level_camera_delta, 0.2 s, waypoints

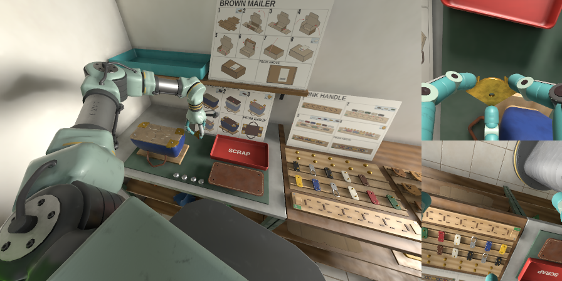R 454 294 7, 0 100 0, -86 0 50, 142, tips 0 -82 147, 71 41 147, -71 41 147. L -67 503 534, 0 100 0, 44 0 -90, 43, tips 0 30 146, 26 -14 146, -25 -15 146. Base. Camera 1411, 0 72 69, 100 0 0

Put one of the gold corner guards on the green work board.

R499500500500500500500 L499563500500517500486t500491497i488508496m510506496 B500500500
